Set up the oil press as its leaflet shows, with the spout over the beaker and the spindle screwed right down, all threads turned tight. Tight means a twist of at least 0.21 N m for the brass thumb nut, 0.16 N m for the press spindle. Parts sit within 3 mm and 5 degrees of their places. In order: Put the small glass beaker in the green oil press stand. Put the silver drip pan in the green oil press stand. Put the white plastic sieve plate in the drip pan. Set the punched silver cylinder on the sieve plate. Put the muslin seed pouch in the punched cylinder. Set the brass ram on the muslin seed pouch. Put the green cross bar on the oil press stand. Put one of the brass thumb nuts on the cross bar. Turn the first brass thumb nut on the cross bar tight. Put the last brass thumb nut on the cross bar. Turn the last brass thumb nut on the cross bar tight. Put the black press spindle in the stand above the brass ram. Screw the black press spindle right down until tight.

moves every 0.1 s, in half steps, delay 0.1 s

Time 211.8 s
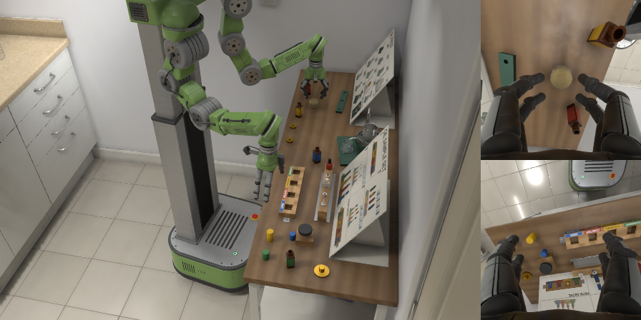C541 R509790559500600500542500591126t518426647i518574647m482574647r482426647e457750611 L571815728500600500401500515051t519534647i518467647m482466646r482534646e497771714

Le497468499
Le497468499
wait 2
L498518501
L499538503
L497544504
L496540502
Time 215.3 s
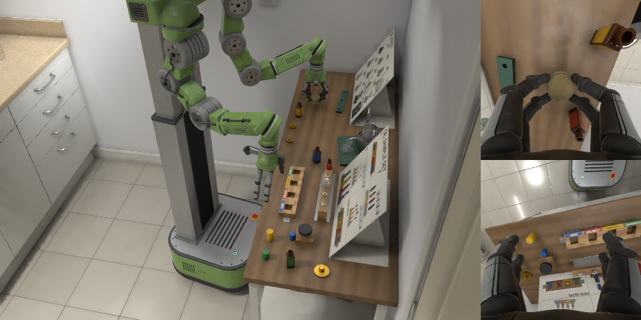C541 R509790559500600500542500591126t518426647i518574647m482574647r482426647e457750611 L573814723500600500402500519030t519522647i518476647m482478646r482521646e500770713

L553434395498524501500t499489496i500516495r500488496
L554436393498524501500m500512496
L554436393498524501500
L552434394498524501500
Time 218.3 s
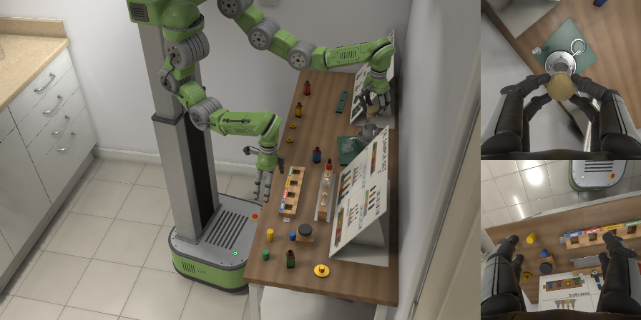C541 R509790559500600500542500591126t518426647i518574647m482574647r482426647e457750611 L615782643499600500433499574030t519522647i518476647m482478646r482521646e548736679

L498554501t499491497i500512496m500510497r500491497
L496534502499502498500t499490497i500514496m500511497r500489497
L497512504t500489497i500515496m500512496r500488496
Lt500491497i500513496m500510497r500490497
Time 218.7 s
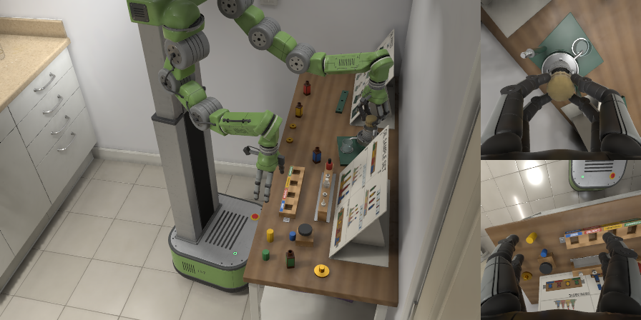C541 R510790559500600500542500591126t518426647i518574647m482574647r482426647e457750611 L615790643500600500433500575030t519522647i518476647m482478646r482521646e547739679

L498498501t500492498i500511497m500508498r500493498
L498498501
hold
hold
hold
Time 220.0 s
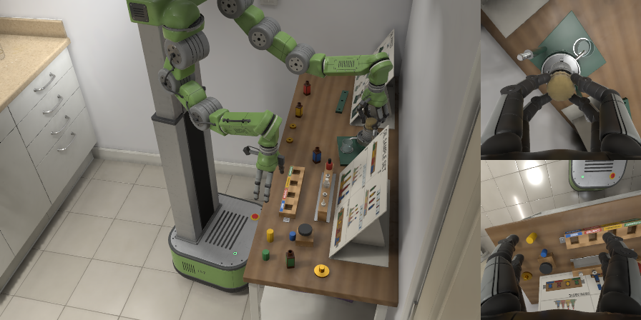C541 R509790559500600500542500591126t518426647i518574647m482574647r482426647e457750611 L615793643500600500433500575030t519522647i518476647m482478646r482521646e547740679

L499510503
L498508501
L496508502
L496506502
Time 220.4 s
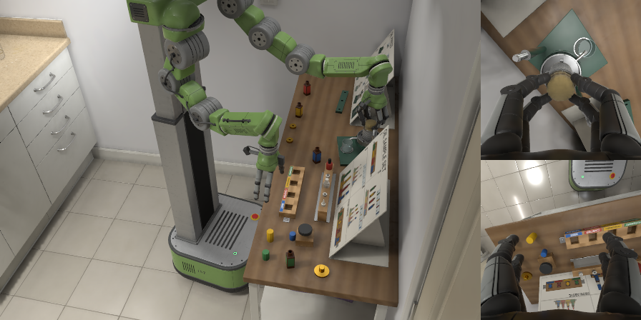C541 R509790559500600500542500591126t518426647i518574647m482574647r482426647e457750611 L615796643500600500433500575030t519522647i518476647m482478646r482521646e547740679

hold
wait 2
Lt500496499i500506499m500504499r500496499
Lt500499500i500501500m500501500r500499500
Lt500501500i500499500m500499500r500501500
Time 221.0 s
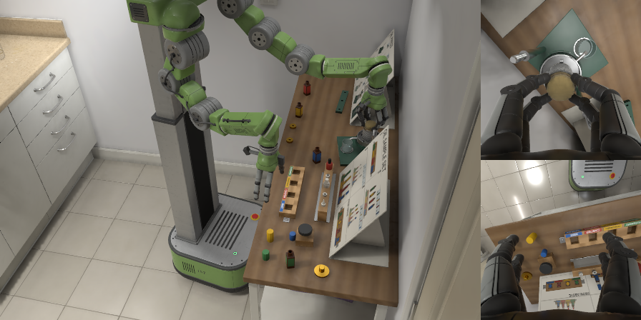C541 R509790559500600500542500591126t518426647i518574647m482574647r482426647e457750611 L615796643500600500433500575032t519523647i518475647m482478646r482522646e547741679

Lt500502500i500499500m500498500r500502500
Lt500502500i500498500m500498500r500502500
Lt500503500i500497500m500497500r500503500
Lt499506499i500495499m500494500r500506500
Lt499505499i500497499m500496500
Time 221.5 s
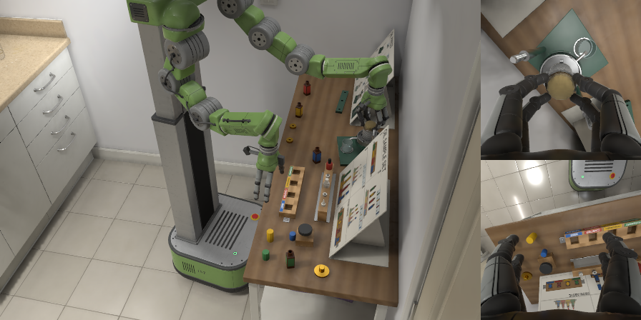C541 R509790559500600500542500591126t518426647i518574647m482574647r482426647e457750611 L615796643500600500433500575039t519527647i518472647m482474646r482525646e547741679

Lt499502499i500499499
L499496503t500496500i500504500m500503500r500497500
L497478504500498500500m500505500
L496456506500494500500t500496500i500504500r500495500
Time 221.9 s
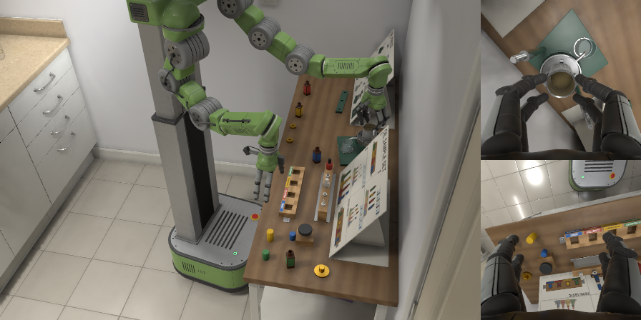C541 R509790559500600500542500591126t518426647i518574647m482574647r482426647e457750611 L615795643500600500433500574037t518526647i518473646m482474646r482526646e547740679

L491434522500482500500t500499500i500501500m500501500r500499500
L487418540500468500500t500495499i500507499m500506499r500494499
L481418556501452502500t500498500i500502500m500501500r500499500
L478424564501444502500t500498499i500504499m500504499r500496499
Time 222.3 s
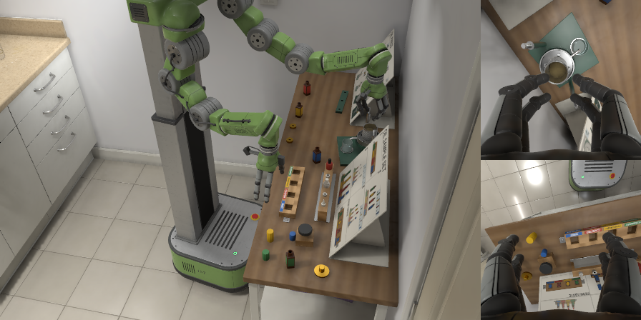C541 R509790559500600500542500591126t518426647i518574647m482574647r482426647e457750611 L612779650501600500418501557029t518522646i518478646m482478646r482522646e546740683

L480440559501450502500t500501501i500499501m500499501r500501501
L484458544501462502500
L490476525501478502500
Lm500499500
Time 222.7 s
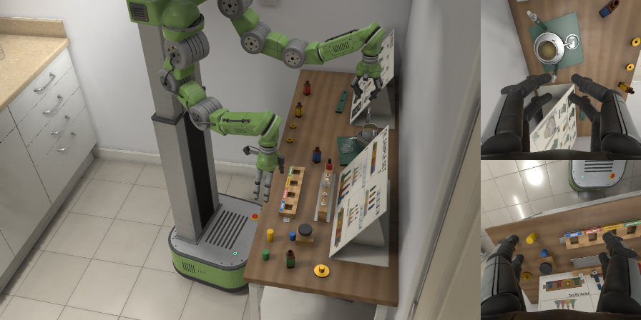C541 R509790559500600500542500591126t518426647i518574647m482574647r482426647e457750611 L609770659501600499406501533031t518523647i518477647m482477647r482523647e543736688

hold
L498500501
hold
B502495496
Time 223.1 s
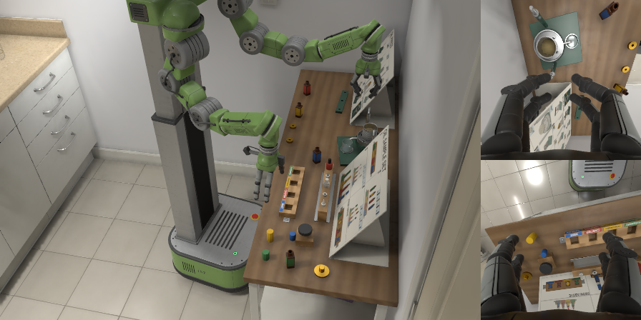C541 R510790559500600500542500591126t518426647i518574647m482574647r482426647e457750611 L609770659500600500405500532031t518523647i518477647m482477647r482523647e543735688

B505487489
B508477481
B510468473
B513460466
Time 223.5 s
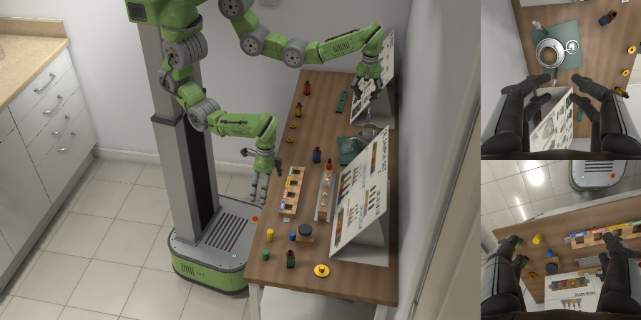C541 R504789551500600499545501589126t518426647i518574647m482574647r482426647e453750601 L608770647500600499406500535031t518523647i518477647m482477647r482523647e543735673

B515453460
B517446455
B518442451
B518439448
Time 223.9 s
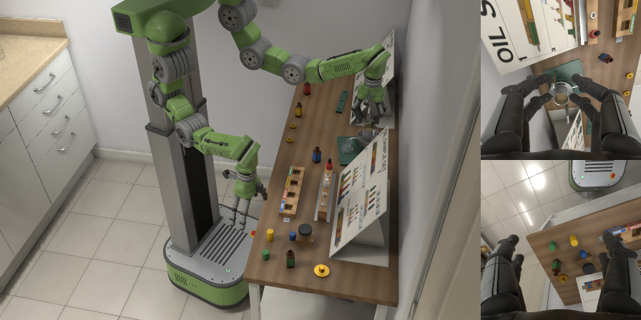C541 R482790518500600500558500582126t518426647i518574647m482574647r482426647e440750578 L598770598500600500413500548031t518523647i518477647m482477647r482523647e538735638

B519437447
B519437447
B519439447
B518441449
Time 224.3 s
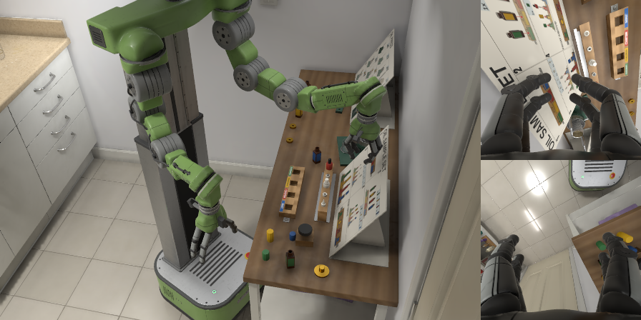C541 R452790486500600500570500572126t518426647i518574647m482574647r482426647e420750554 L579770547500600500421500562031t518523647i518477647m482477647r482523647e527735597

B517445453
B515451459
B514458464
B511465471
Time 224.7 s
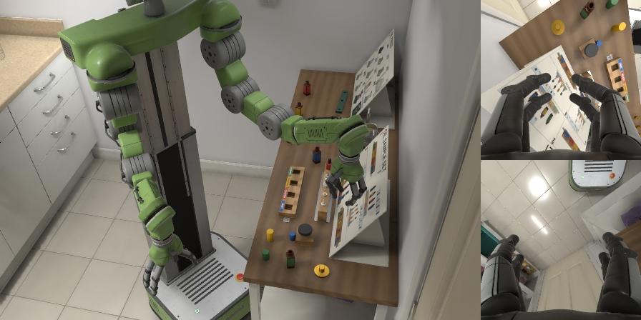C541 R424790465500600500578499562126t518426647i518574647m482574647r482426647e401750536 L558770509500600500430500571031t518523647i518477647m482477647r482523647e513735565

B508474478
B506484486
B503493493
hold
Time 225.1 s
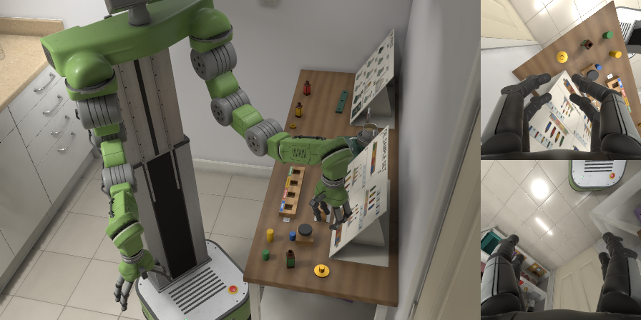C541 R413790458500600500581499558126t518426647i518574647m482574647r482426647e394750530 L549769495500600500433500575031t518523647i518477647m482477647r482523647e506735554

hold
hold
hold
hold
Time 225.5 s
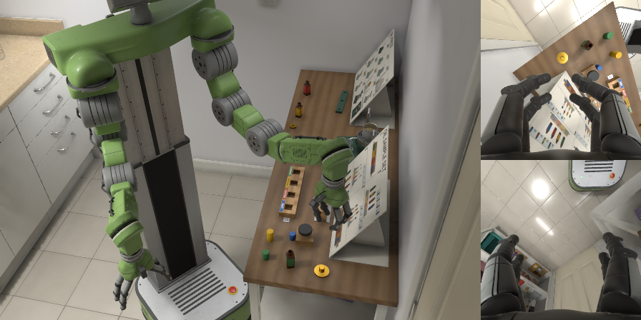C541 R414790459500600500581500558126t518426647i518574647m482574647r482426647e394750530 L550770497500600500433500575031t518523647i518477647m482477647r482523647e506735554

hold
hold
hold
hold
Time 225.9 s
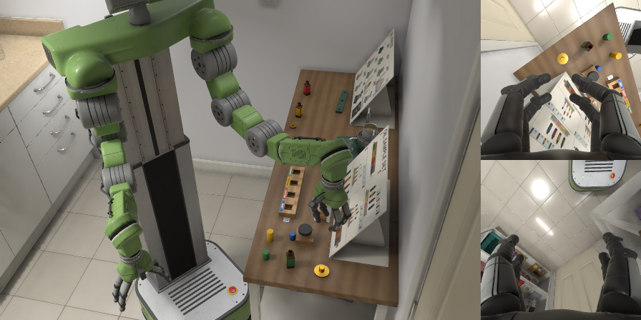C541 R413790459500600500581500558126t518426647i518574647m482574647r482426647e394750530 L550770496500600500433500575031t518523647i518477647m482477647r482523647e506735554

L501520506
L501546506e498528505
L504574507e495534512
L505594506
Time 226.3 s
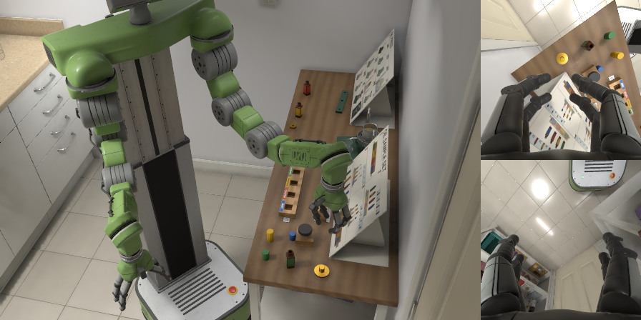C541 R413790459500600500581500558126t518426647i518574647m482574647r482426647e394750530 L550779497500600500433500575031t518523647i518477647m482477647r482523647e506740555

L506608508
L507614510
L504614509
L503606505
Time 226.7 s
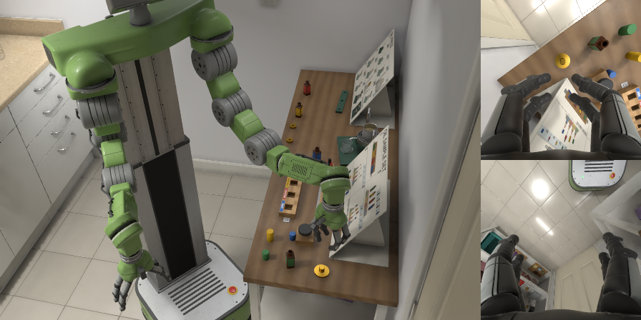C541 R413790459500600500581500558126t518426647i518574647m482574647r482426647e394750530 L552800498499600501433499574031t518523647i518477647m482477647r482523647e505750558

L499584503
L498560501
L498532501
hold
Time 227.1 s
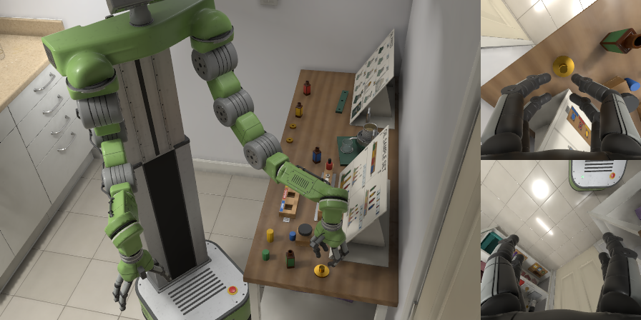C541 R413790459500600500581500558126t518426647i518574647m482574647r482426647e394750530 L552817498500600500433499574031t518523647i518477647m482477647r482523647e504753559

L499500503
hold
hold
hold
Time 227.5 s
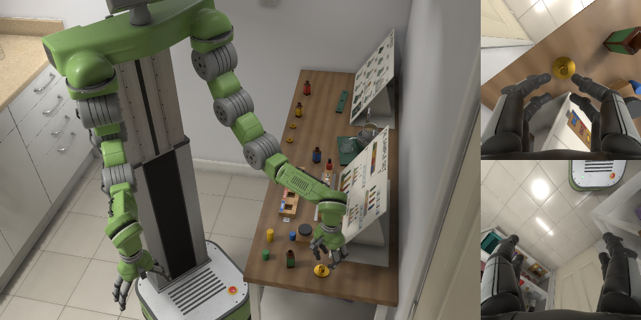C541 R413790459500600500581500558126t518426647i518574647m482574647r482426647e394750530 L552818498500600500433500575031t518523647i518477647m482477647r482523647e504753559

hold
hold
L500498500
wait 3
L496516504
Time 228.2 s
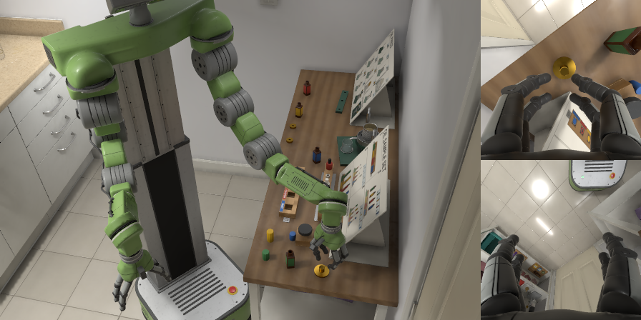C541 R413790459500600500581500558126t518426647i518574647m482574647r482426647e394750530 L552818498500600500433500575031t518523647i518477647m482477647r482523647e504753559

L491534509
L493540508
L497536504500498500500
L499522503
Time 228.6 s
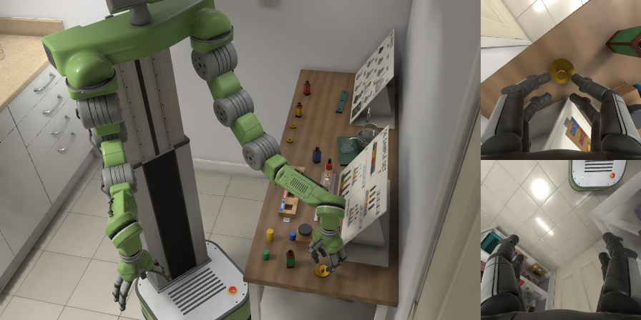C541 R413790459500600500581500558126t518426647i518574647m482574647r482426647e394750530 L551826499500600500433500574031t518523647i518477647m482477647r482523647e504754559

L499508503
L497502504
hold
hold
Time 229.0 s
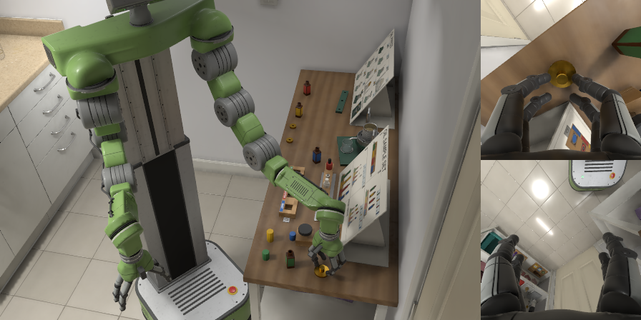C541 R413790459500600500581500558126t518426647i518574647m482574647r482426647e394750530 L551827499500600500433500574031t518523647i518477647m482477647r482523647e503755559

hold
L499498503500502500500t500494500i500506500m500505500r500494500
L497498504
Lt500494500i500506500m500505500r500494500
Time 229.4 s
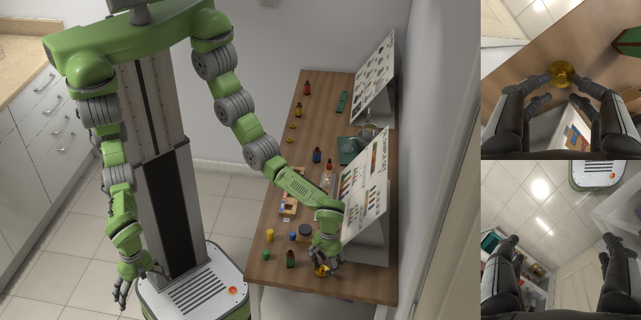C541 R413790459500600500581500558126t518426647i518574647m482574647r482426647e394750530 L551827499500600500433500574023t518519647i518480647m482480647r482520647e503755560

Lt500494500i500506500m500505500r500494500
Lt500494500i500506500m500505500r500494500
Lt500494500i500503500m500505500r500494500
Lt500499499i500501499m500505500r500494499
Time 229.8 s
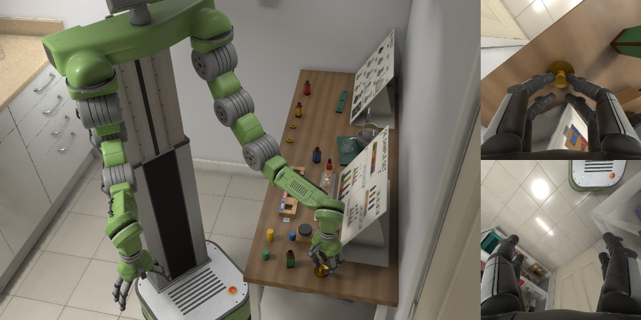C541 R413790459500600500581500558126t518426647i518574647m482574647r482426647e394750530 L551827499500600500433500575015t518514648i518483648m482486647r482512647e503755560

Lm500505500r500494500
Lm500505500r500494500
Lm500505500r500495500
Lm500505500r500496500
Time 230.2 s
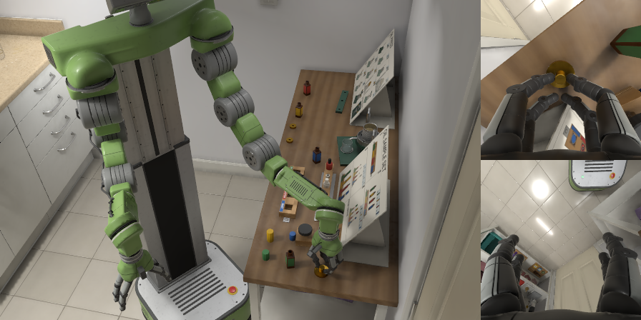C541 R413790459500600500581500558126t518426647i518574647m482574647r482426647e394750530 L551827499500600500433500575016t518515647i518483647m482491647r482507647e503755560

Lm500505500
L499498503t500495498i500508497m500506497r500493497
Lt500491497i500514495m500511494r500487494
Lt500488495i500519492m500516491r500483490
Li500517493m500515492
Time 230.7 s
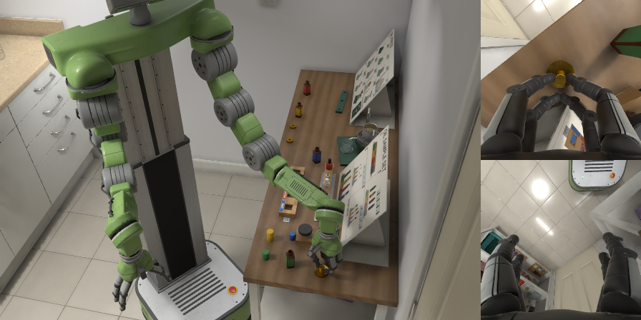C541 R413790459500600500581500558126t518426647i518574647m482574647r482426647e394750530 L551827499500600500433500575013t518514646i518485647m482493646r482504646e503755560

L499494503t500488495i500517493m500515492r500484491
L499478503r500484492
L498456501
L500428500
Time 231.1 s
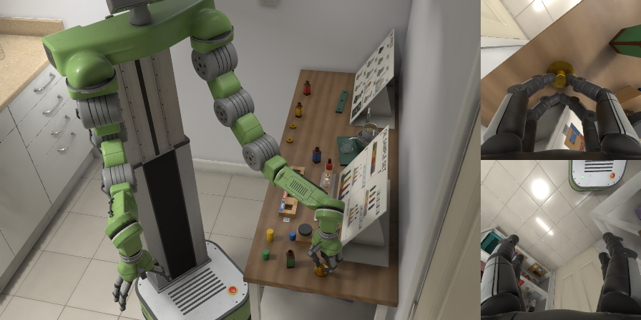C541 R414790459500600500581500558126t518426647i518574647m482574647r482426647e394750530 L551824499500600500433500575012t518513646i518485646m482493646r482504646e503755560

L499408503
L499392503
L498386501
L498380501500502500500
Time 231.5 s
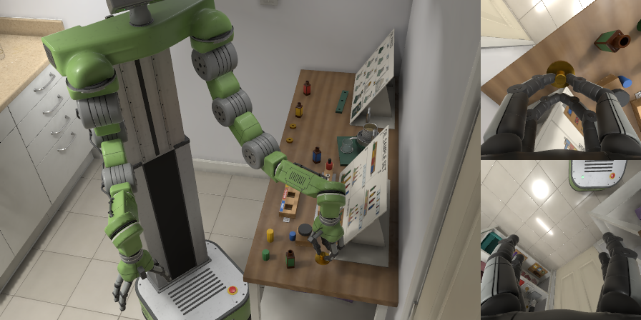C541 R413790459500600500581500558126t518426647i518574647m482574647r482426647e394750530 L551801500500600499433501575012t518513646i518485646m482494646r482504646e503752560

L498382501
L498388501
L500396500
L501416502
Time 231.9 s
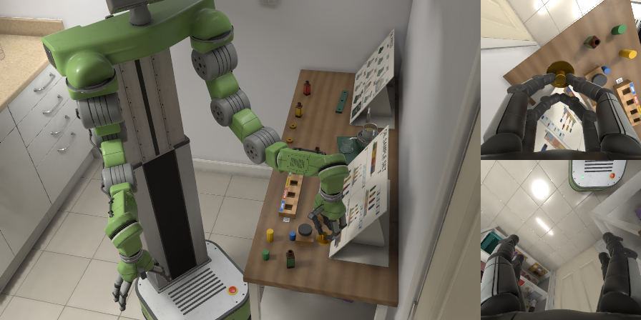C541 R413790459500600500581500558126t518426647i518574647m482574647r482426647e394750530 L551780499501600499434501575012t518513646i518485646m482494646r482504646e505741557

L499438503
L499466503503502501500
hold
Re501502497 Le499480503
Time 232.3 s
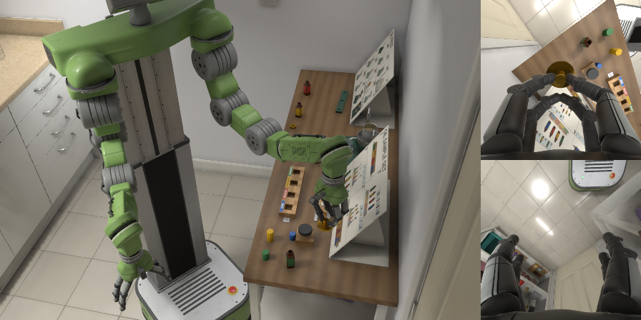C541 R413790459500600500581500558126t518426647i518574647m482574647r482426647e394750530 L551770499500600500435500576012t518513646i518485646m482494646r482504646e506735556

hold
hold
L497498504
hold
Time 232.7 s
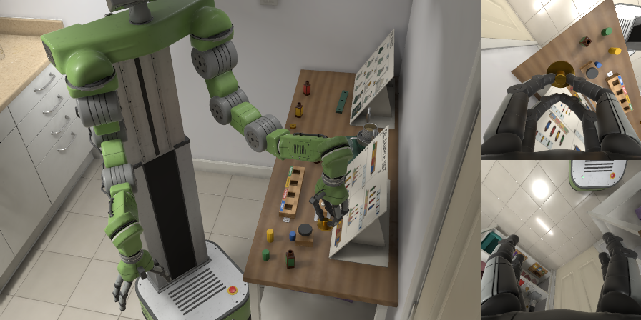C541 R413790459500600500581500558126t518426647i518574647m482574647r482426647e394751530 L551770499500600500435500576012t518513646i518485646m482494646r482504646e506733557

hold
B498506507
B495516520
B491528535
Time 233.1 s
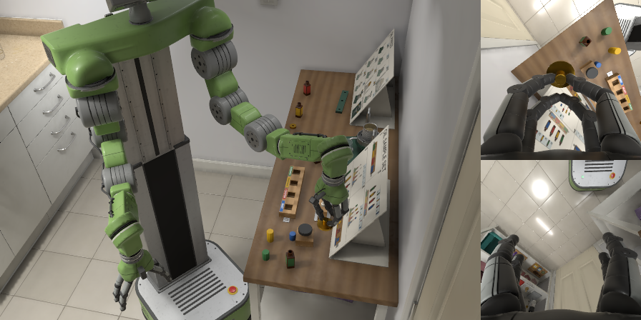C541 R418791460500600501580499560126t518426647i518574647m482574647r482426647e397751532 L554769504501600501433500574012t518513646i518485646m482494646r482504646e508733561

B487538548
B483546559
B481552567
B479556572
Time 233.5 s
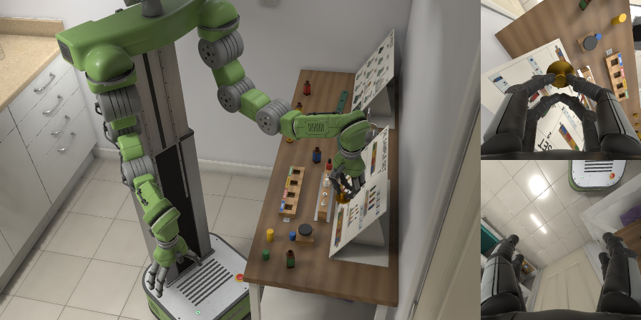C541 R451790480500600500568500573126t518426647i518574647m482574647r482426647e418750546 L578770546500600500421500562012t518513646i518485646m482494646r482504646e522733594

B478558574
B478556573
B480552568
B483547561
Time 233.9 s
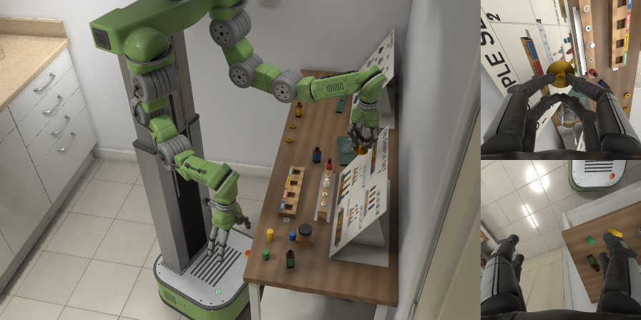C541 R487790512500600500551500586126t518426647i518574647m482574647r482426647e440750569 L597770604500600500410500543012t518513646i518485646m482494646r482504646e532733638

B486540551
B490530538
B494519524
B498508510
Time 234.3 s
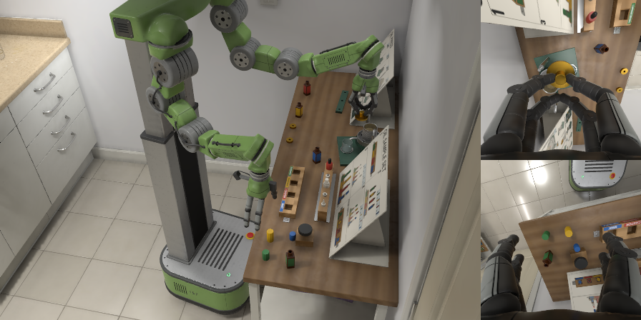C541 R503790532500600499541501591126t518426647i518574647m482574647r482426647e451751583 L602770637500600500406500533012t518513646i518485646m482494646r482504646e534733663

hold
hold
hold
hold
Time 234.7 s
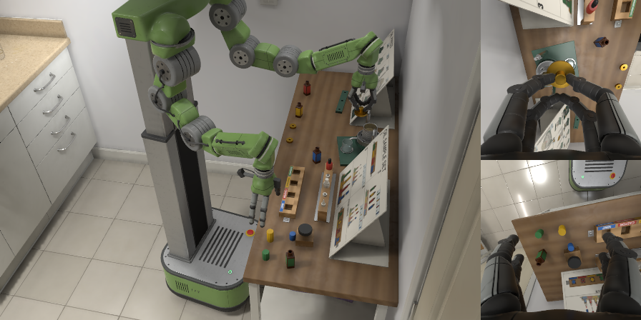C541 R504791532500600500540500591126t518426647i518574647m482574647r482426647e451751584 L602770636500600501405500532012t518513646i518485646m482494646r482504646e534733664

hold
hold
hold
hold
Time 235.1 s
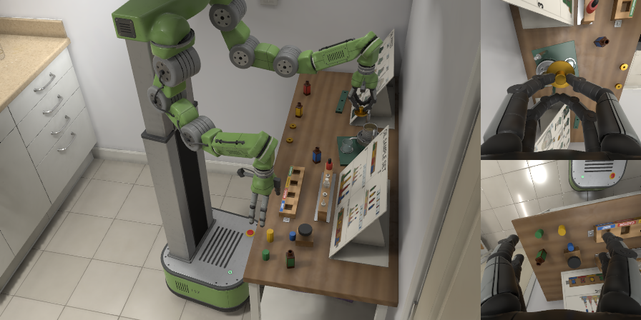C541 R504790533500600500540500592126t518426647i518574647m482574647r482426647e451751584 L602770638500600500405500532012t518513646i518485646m482494646r482504646e534733664

hold
L511506508500496500500
L526516521500494500500e521500505
L543524532500490500500e528496511
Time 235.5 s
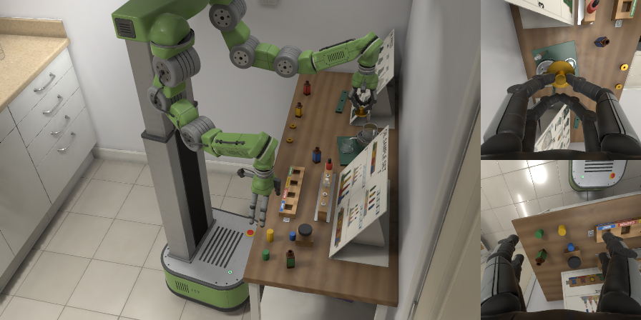C541 R504790532500600500540500592126t518426647i518574647m482574647r482426647e451751584 L605771639500600501405500530012t518513646i518485646m482494646r482504646e536733664

L552530537499488498500
L548526534499488498500
L536518527499492498500
L519510515499496498500
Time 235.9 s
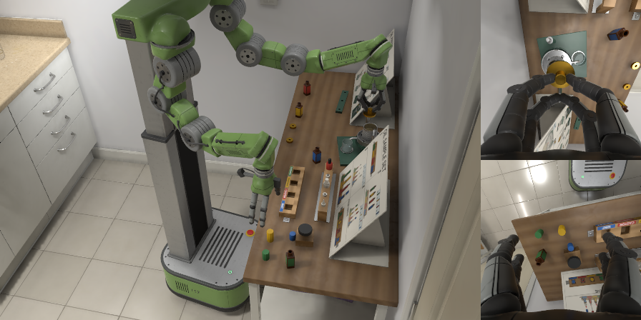C541 R505790533500600500540500592126t518426647i518574647m482574647r482426647e451751584 L614777645499600501403499523012t518513646i518485646m482494646r482504646e543732667

hold
hold
hold
hold
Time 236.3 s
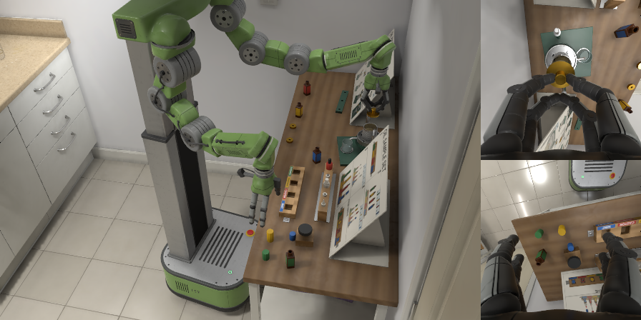C541 R504790533500600500540500592126t518426647i518574647m482574647r482426647e451751584 L616778646500600500402500522012t518513646i518485646m482494646r482504646e543733667

hold
L496526502
L497550504
L497562504
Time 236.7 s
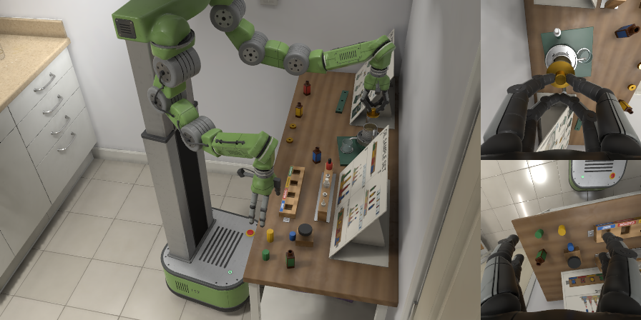C541 R504790533500600500540500592126t518426647i518574647m482574647r482426647e451751584 L615784647500600501402500522012t518513646i518485646m482494646r482504646e542736667

L499554503
L496536502
L496512502
hold
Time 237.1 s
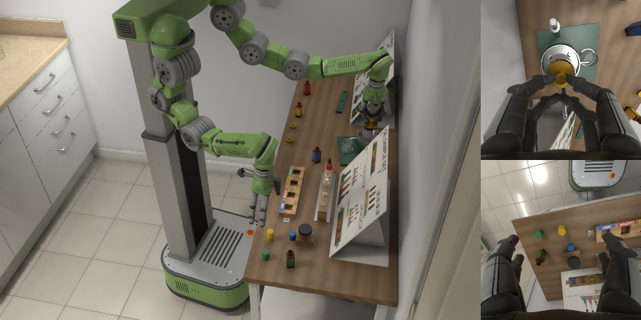C541 R504790533500600500540500592126t518426647i518574647m482574647r482426647e451751584 L616792647500600501402500522012t518513646i518485646m482494646r482504646e542739667

hold
hold
hold
L498498501
L499500503
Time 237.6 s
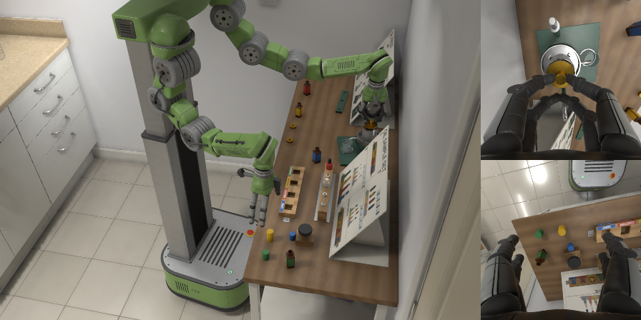C541 R504790533500600500540500592126t518426647i518574647m482574647r482426647e451751584 L616792647500600500402500522012t518513646i518485646m482494646r482504646e541739667

L497502504
L497502504
L497502504
L497504504
